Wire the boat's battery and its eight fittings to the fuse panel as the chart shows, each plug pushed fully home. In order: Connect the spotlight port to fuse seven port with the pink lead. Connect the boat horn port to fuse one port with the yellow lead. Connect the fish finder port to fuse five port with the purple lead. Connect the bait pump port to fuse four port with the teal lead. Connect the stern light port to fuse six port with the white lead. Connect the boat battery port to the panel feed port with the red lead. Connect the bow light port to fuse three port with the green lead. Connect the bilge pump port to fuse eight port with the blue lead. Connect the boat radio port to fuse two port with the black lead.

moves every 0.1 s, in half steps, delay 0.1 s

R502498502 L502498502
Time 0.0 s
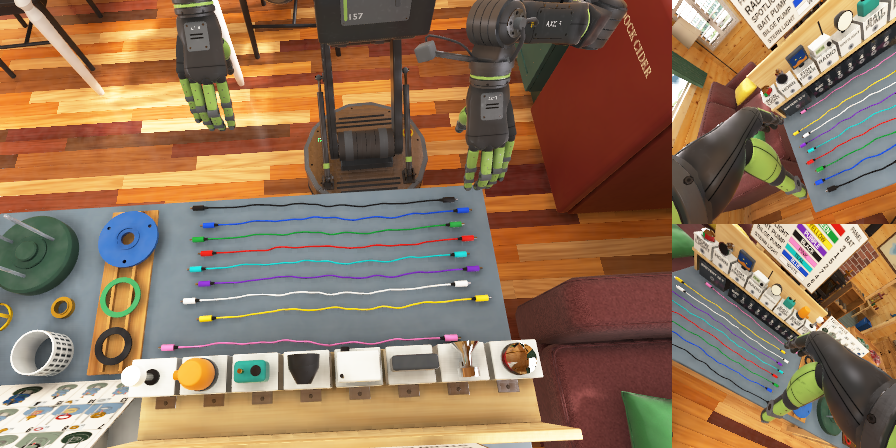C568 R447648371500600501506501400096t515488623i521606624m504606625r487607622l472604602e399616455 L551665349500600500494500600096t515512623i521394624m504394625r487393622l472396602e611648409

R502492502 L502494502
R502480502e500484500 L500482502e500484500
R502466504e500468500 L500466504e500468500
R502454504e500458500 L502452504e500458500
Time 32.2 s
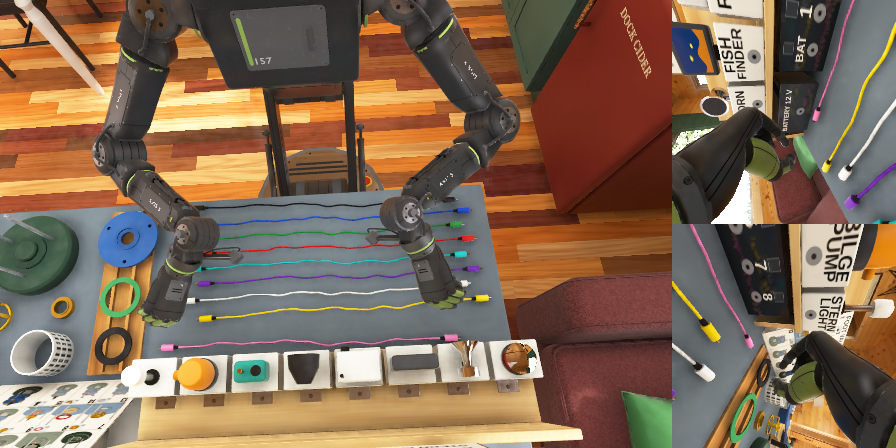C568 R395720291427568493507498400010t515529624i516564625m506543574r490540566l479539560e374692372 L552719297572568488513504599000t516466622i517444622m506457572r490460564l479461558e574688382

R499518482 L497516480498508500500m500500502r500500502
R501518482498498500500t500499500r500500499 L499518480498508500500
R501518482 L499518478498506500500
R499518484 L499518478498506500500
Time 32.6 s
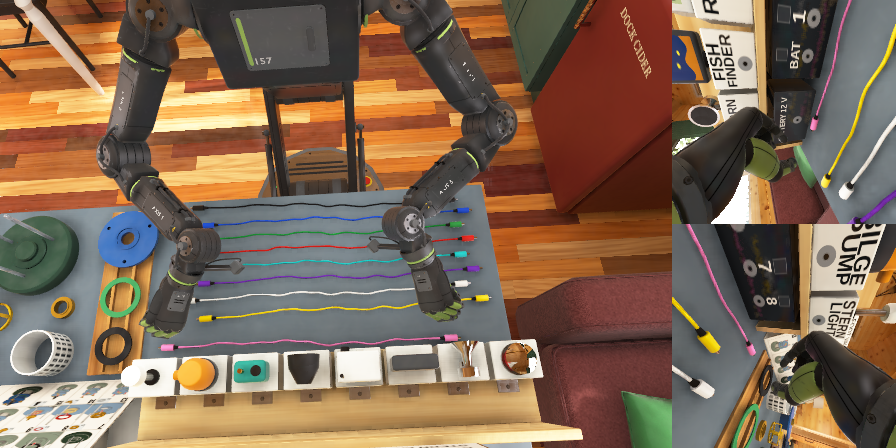C568 R395724286427568492507496400014t515526625i515567625m506543574r490540566l479539560e377693371 L552723292571568484518505598015t515475625i515433625m506456574r490460566l478461560e573689381

R499520484498498500500 L501518480498508500500
R501518482 L501518480498508502500
R501518482 L499520480498506502500
R501518482498498500500 L499520480498506500500
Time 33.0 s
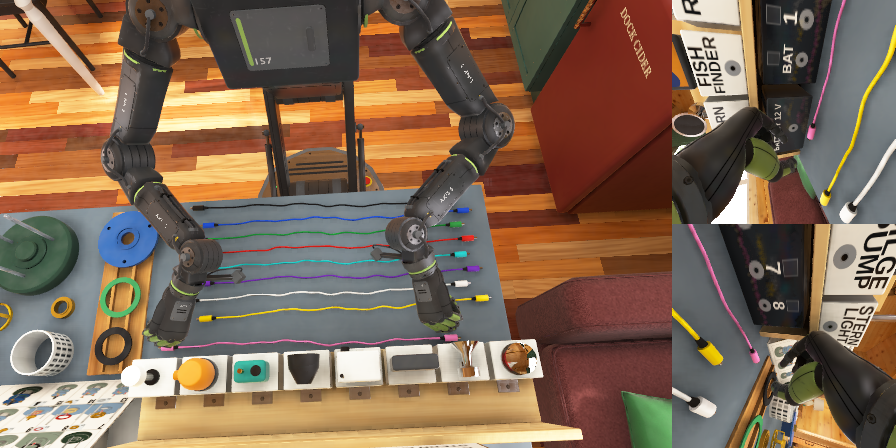C568 R395729282427568491508495400014t515526624i515567625m506543574r490540566l479539560e379694370 L552728286570569479523506597016t515475625i515432625m506456574r490460566l478461560e571690380

R501518482 L499518480498506500500
R498516486 L501514482498506500500
R498512488498500500500 L500512486498506500500
R500508492 L500510490
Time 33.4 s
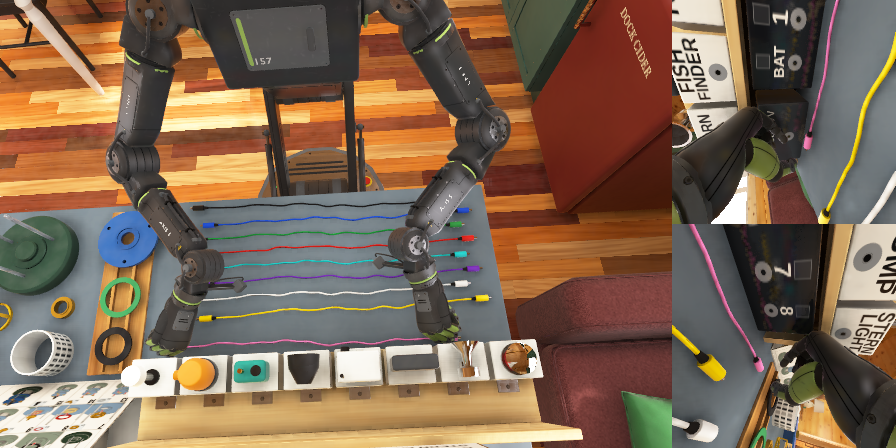C568 R395733278427567490509495401014t515526624i515567625m506543574r490540566l479539560e382694368 L552732282569568476527507596016t515475625i515432625m506456574r490460566l478461560e569690379

R500506496 L498506494500502502500
hold
hold
hold
R498508500498498500500 L502506500500502500500
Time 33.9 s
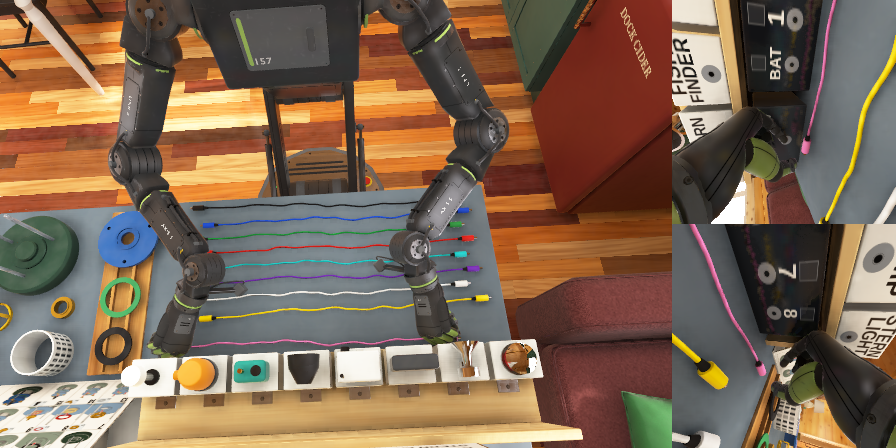C568 R395735277427567489509494401014t515526624i515567625m506543574r490540566l479539560e383694367 L552734280568569475528507596016t515475625i515432625m506456574r490460566l478461560e569691378

R498520496 L502518496500504500500
R498530496500498500500 L500530494500504500500e492502496
R500534498 L500534496e490504496
R500530500500498500500 L500528498498502500500
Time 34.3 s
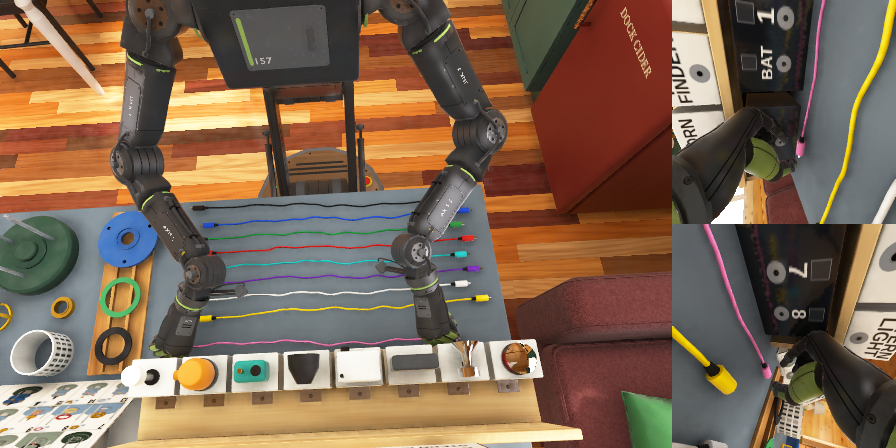C568 R394739276427567488510494401014t515526624i515567625m506543574r490540566l479539560e384695368 L552738279568569473530507595016t515475625i515432625m506456574r490460566l478461560e568691378

R500522500 L500522500
R500514500 L500514500
R500508502 L500508500i500499500
R498506502 Lm499499501
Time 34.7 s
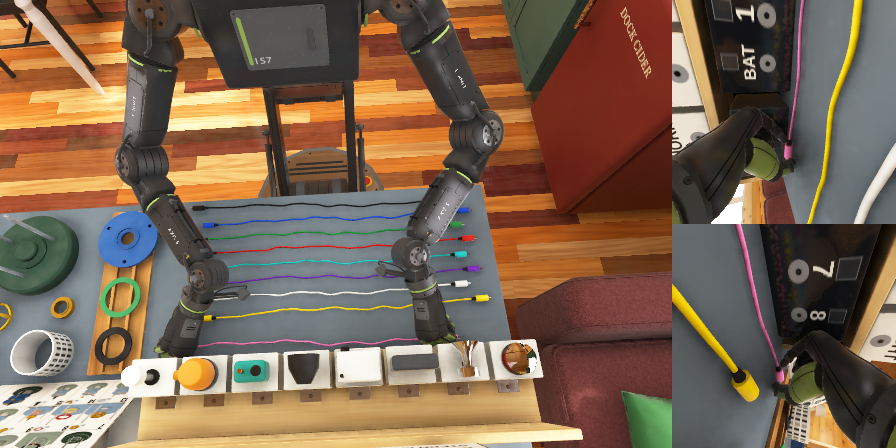C568 R395744276427567488511494401014t513526624i515567625m506543574r490540566l479539560e386696368 L552743279567568472531508595015t513475624i515433625m507457574r490460566l478461560e566692378

Rt503500500 L502506500t504500500
Rt504499500 Lt505500500
Rt505499500 L502504500m500499501
Rt505499501 Lt507500500
Rt506499501 L502502500
L502500500t506494500i500505500
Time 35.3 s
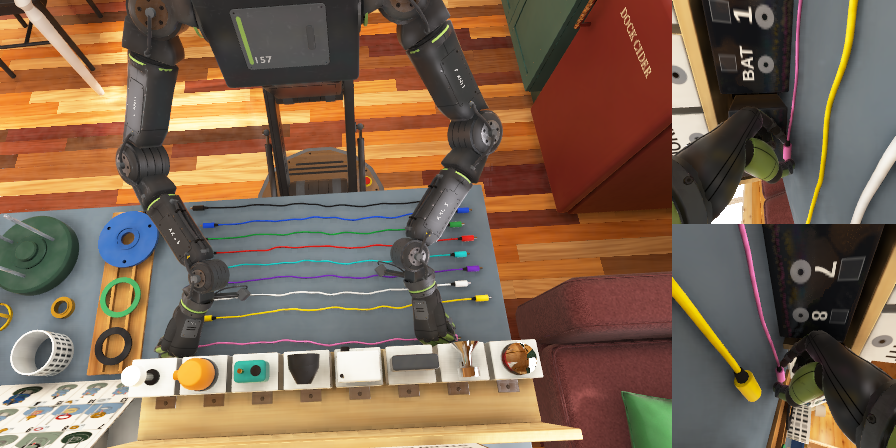C568 R395745276427567488511494401014t512526624i515567625m506543574r490540566l479539560e386696368 L552743279568568472531508595015t511475624i515433625m506457574r490460566l478461560e566693378

Rt507499501 Lt504489501i501511501
Lt504488500i501510500
Rt508499501 L502500500t503494499i500504499m501500500
L502500500t504490497i502511496m500500498r500500498l501500498
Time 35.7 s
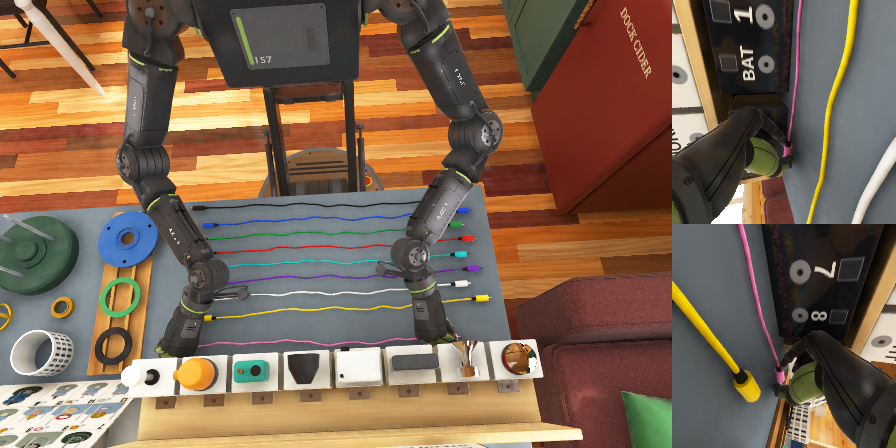C568 R395744276427567488511494401014t513526624i515567625m506543574r490540566l479539560e386696368 L552743279568568472532508595004t512467625i515439626m506457574r490460566l478461560e566692378

Rt509500500 Lt504486496i503515495m500500497r500500497
Rt509500500 Li502514496m500500497r500500497l501499497
Rt509500500 Lt503486496m500500497r500500497
Rt509500500 Lm500500497r500500497l501500497
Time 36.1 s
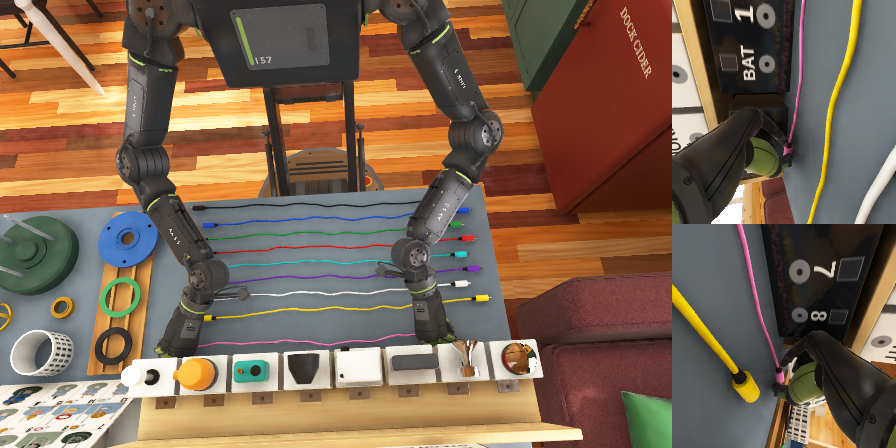C568 R394744275427567488511494401015t513526624i515567625m506543574r490540566l479539560e386696368 L552743278567568472532508595002t513466624i516442625m506457571r490460563l479461557e566692378

L500496506502496500500m500500497r500500497l500500498
Rt510500500 L500494510500490500500m500500497r500500497l500500498
L500494512500480500500t503488497i502510497m500500497r500499497l500500498
Rt510501500 L498494512500472500500t502492498i501506498m500500497l500499498
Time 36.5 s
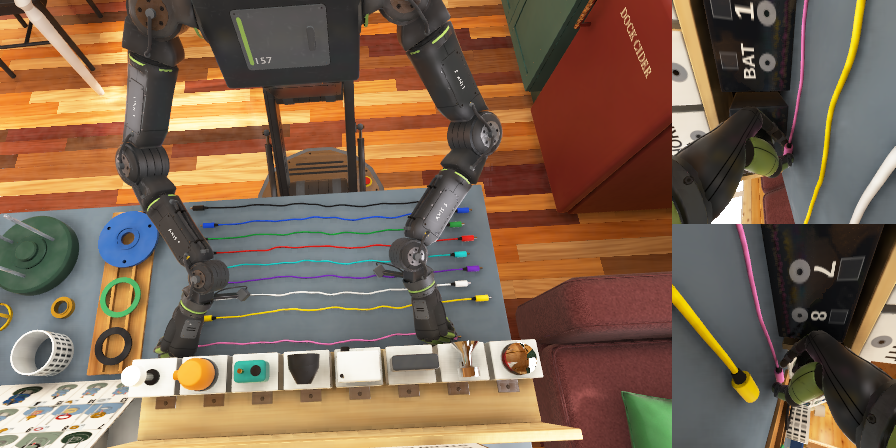C568 R394744275427567488511494401015t514525624i515567625m506543574r490540566l479539560e386696368 L552743280569569476526508596002t513466624i516442626m506457567r490460559l479460554e566693378

Rt510501500 L496496510500468498500t502494498i501505498m500499498
L498496508500468498500r499498499
L498498508500474500500m500499500r499499500
Rt511501500 L498500506500480500500t501494499i500505499r500499500
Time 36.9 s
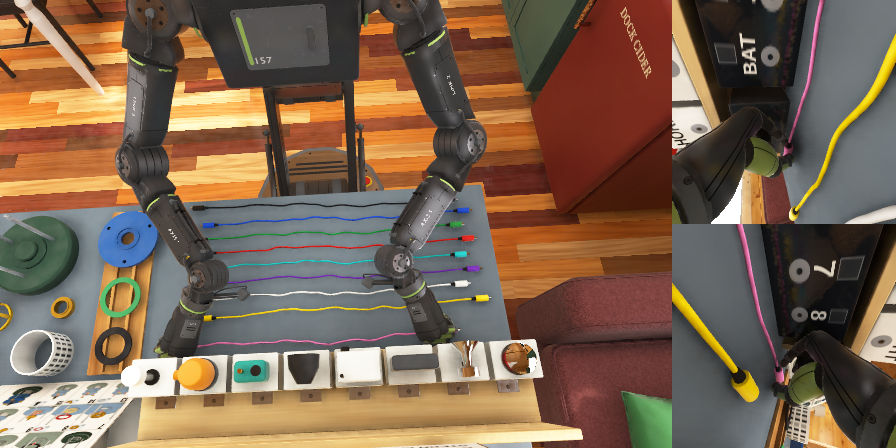C568 R394744275427567488511494401015t514526624i515567625m506543574r490540566l479539560e386696368 L552742282572569493503507600003t513467624i516442625m506456565r490458558l478459553e558695375

L498500504t500498500i500502500r500501500
Lt500501500i500499500m500501500r501501500
Lt500503500i500497500
Rt511502500 Lt500505500i499495500
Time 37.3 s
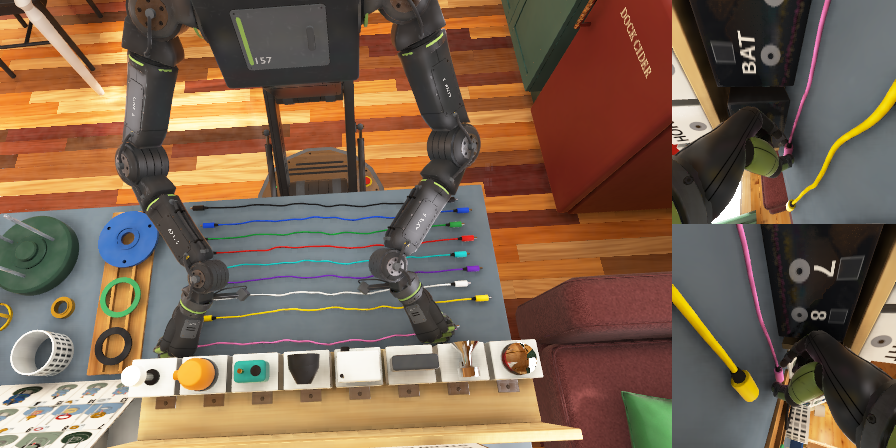C568 R394744275427567488511494401015t514526624i515567625m506543574r490540566l479539560e386696368 L552743283573569497497507600005t513468624i516441626m507456565r490459558l478459552e555696374

Lt501505500i499494500m500500502r500500503l500501503
Lt502503500m500500502r499500504l500501504
Rt512502500 Lm500500507r499501503l500501503
Lr500500502l500500502
